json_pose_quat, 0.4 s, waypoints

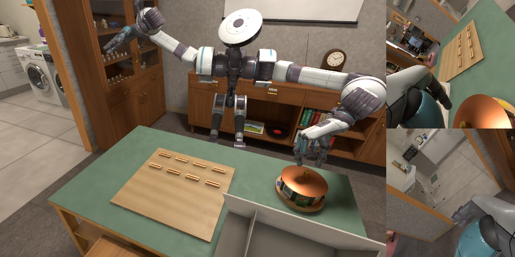R 490 -608 462, 86 -35 -37, -49 -78 -40, 119, tips 21 -14 152, 30 130 154, 6 130 155. L 843 294 157, 35 0 -94, -20 98 -7, 28, tips 21 -24 153, 22 -90 155, 9 -54 89. Base. Camera 1464 -16 648, -83 -16 -53, -19 98 0
{"right": {"position": [0.490, -0.608, 0.462], "rotation": [0.016, -0.756, 0.334, -0.563], "gripper": 0.119, "thumb": [0.021, -0.014, 0.152], "index": [0.030, 0.130, 0.154], "middle": [0.006, 0.130, 0.155]}, "left": {"position": [0.843, 0.294, 0.157], "rotation": [0.175, -0.104, 0.979, -0.017], "gripper": 0.028, "thumb": [0.021, -0.024, 0.153], "index": [0.022, -0.090, 0.155], "middle": [0.009, -0.054, 0.089]}, "base": [0.000, 0.000, 0.000]}

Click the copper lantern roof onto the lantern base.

{"left": {"position": [0.794, 0.289, 0.202], "gripper": 0.027, "thumb": [0.021, -0.025, 0.153], "middle": [0.009, -0.054, 0.092]}}
